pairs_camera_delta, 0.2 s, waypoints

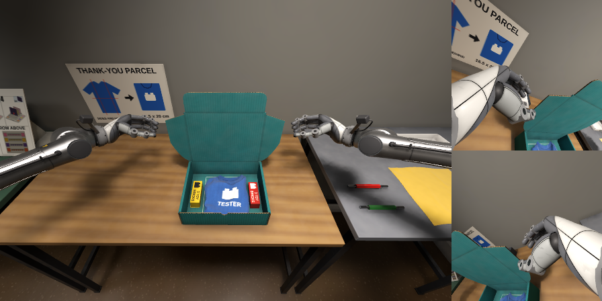R 250 -75 674, -93 16 33, 14 -66 73, 37, tips 14 24 134, 25 77 135, 6 78 135, -11 78 131. L -257 -74 676, 93 17 32, 14 66 -74, 37, tips 14 -24 134, 25 -78 135, 7 -78 135, -12 -78 132. Base. Head 0 42. Camera 1446, 0 -74 -67

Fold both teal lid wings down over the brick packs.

R: position x=-10 y=+2 z=-1 rotation rx=-0.1 ry=-1.5 rz=-1.1 grip=-1 thumb thumb_x=+0 thumb_y=+0 thumb_z=+0 index index_x=+0 index_y=+0 index_z=+0 middle middle_x=+0 middle_y=+0 middle_z=+0 ring ring_x=+0 ring_y=+0 ring_z=+0 | L: position x=+0 y=+0 z=+0 grip=+1 thumb thumb_x=+0 thumb_y=+1 thumb_z=+0 index index_x=+0 index_y=-1 index_z=+1 middle middle_x=+0 middle_y=+0 middle_z=+0 ring ring_x=+0 ring_y=+0 ring_z=+0
